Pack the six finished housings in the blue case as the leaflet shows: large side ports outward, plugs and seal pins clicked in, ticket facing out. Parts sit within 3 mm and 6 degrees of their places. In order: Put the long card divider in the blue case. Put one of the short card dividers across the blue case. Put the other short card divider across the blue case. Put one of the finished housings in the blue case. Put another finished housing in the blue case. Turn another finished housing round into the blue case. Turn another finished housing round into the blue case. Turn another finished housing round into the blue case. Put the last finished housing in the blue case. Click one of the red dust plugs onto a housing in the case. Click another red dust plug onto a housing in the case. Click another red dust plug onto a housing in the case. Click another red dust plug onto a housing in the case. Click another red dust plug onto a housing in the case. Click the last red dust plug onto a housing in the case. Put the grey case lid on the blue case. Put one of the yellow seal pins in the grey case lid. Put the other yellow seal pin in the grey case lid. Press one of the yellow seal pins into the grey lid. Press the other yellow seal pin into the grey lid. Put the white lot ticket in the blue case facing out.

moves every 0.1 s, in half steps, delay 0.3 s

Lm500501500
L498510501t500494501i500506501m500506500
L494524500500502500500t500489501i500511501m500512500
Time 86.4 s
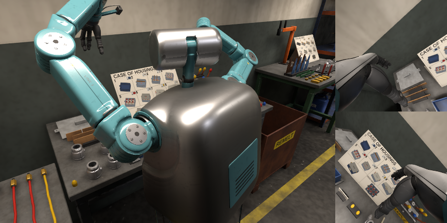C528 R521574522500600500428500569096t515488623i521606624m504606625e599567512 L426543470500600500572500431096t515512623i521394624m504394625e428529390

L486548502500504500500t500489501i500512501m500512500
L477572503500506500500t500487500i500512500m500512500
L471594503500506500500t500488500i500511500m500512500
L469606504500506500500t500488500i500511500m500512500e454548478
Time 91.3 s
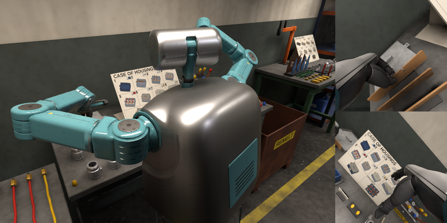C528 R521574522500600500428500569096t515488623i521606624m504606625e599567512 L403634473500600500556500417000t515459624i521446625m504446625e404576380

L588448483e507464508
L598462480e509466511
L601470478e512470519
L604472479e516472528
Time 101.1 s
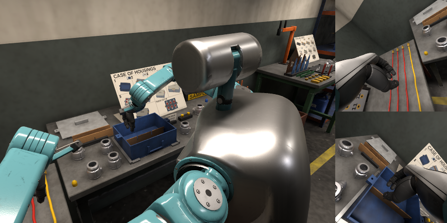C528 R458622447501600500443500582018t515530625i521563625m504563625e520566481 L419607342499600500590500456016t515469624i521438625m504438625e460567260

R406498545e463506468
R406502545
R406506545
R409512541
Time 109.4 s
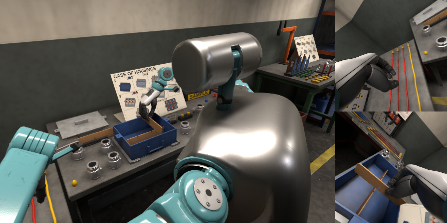C528 R479622468498600496418496443000t515541624i521554626m505554625e568578497 L419607342500600500590500456016t515469624i521438625m504438625e460567260

R502526499
R502534499
R501540502
R501542502500502500500
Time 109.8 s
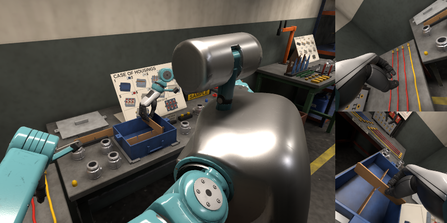C528 R479625468498600496418496443000t515541624i521554625m505555625e568579497 L419607342500600500590500456016t515469624i521438625m504438625e460567260

R500542500
R500540500
R500536500
R500530500e494498500
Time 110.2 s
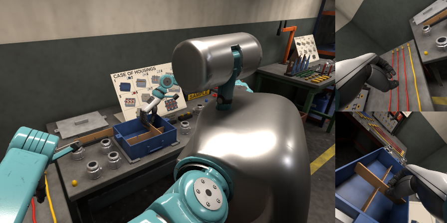C528 R479633469498600496417496444000t515541624i521554625m505555625e569581497 L419607342500600500590500456016t515469624i521438625m504438625e460567260

R500518500e494496500
R500506500e500498500
Re502506499
hold
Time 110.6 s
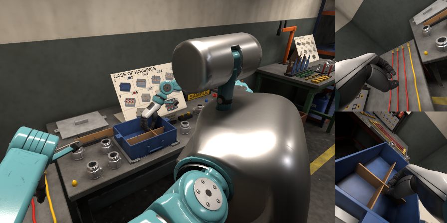C528 R479640468498600496417496444000t515541624i521554625m505555625e568582497 L419607342500600500590500456016t515469624i521438625m504438625e460567260

hold
R500502500t502512496i499492497m500496498
R500500500t500504499i500497499m500499499
Rt500499500i500501500m500501500
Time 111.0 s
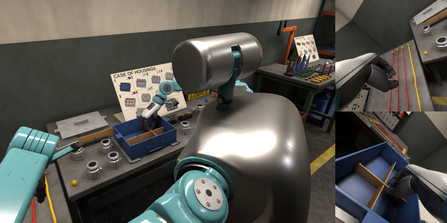C528 R479640468498600496417496444000t515541624i521554625m505555625e568583497 L419607342500600500590500456016t515469624i521438625m504438625e460567260

R500500500t500499500i500501500m500501500
Rt500498500i500502500m500502500
R500498500t500498500i500502500m500503500
R500486500t500493500i500506500m500506500
R498470501500502500500t500497500i500502500m500502500
R488454498500508500500t500493500i500506500m500506500
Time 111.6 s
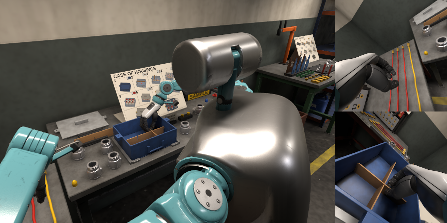C528 R479640468498600496417496444003t515539625i521556626m505556625e568583497 L419607342500600500590500456016t515469624i521438625m504438625e460567260

R477448496500516500500m500503500
R464456495499526498500
R455468495501534497500
R450476494501538497500e456480498
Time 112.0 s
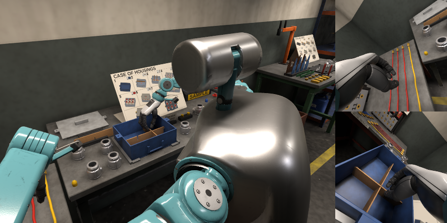C528 R477633468498600496415496447013t515533625i521561625m505562625e567581497 L419607342499600500590500456016t515469624i521438625m504438625e460567260

R449482493500538500500
R449484493500538500500
R448488493499538498500
R448488495500538500500
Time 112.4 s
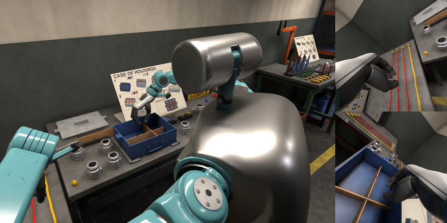C528 R469627467499600497406498466018t515530625i521563626m505563625e561578497 L419607342499600500590500456016t515469624i521438625m504438625e460567260

R448490495502538499500
R449490493502538499500
R449492493502538499500
R449494493500538500500e440486479
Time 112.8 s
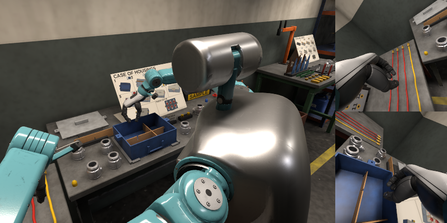C528 R458624466499600497400498493018t515530625i521563626m505563625e551576496 L419608342500600500590500456016t515469624i521438625m504438625e460567260

R448496495500538500500e438484476
R448496495502538499500
R449498493502538499500
R449498493502538499500
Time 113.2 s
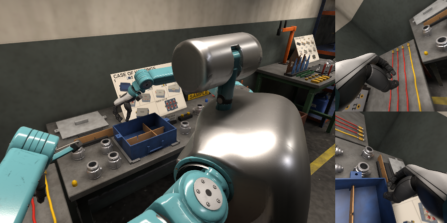C528 R448622465499600498402499520018t515530625i521563626m505563625e538573492 L419607342500600500590500456016t515469624i521438625m504438625e460567260

R449500493502536499500
R448502495502536499500
R448506495500538500500
R449508493500538500500
